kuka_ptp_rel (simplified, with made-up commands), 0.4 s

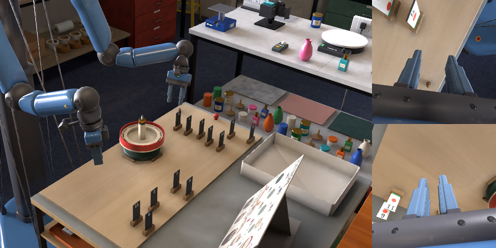R joints -5 21 94 4 -110 -42, 564 -162 164, 8 7 -99, -74 67 -1, 19. L joints 35 13 92 20 -110 76, 455 391 103, 9 -33 -94, -97 -26 0, 41. Torso joints 830. Base. Camera 1454 -961 1066, -48 69 -54, 80 60 6

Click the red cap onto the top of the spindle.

R: PTP_REL {A1 6.32, A2 6.66, A3 -13.85, A4 2.15, A5 3.50, A6 -37.94}
L: PTP_REL {A1 0.02, A2 -0.04, A3 0.08, A4 0.01, A5 -0.03, A6 0.00}
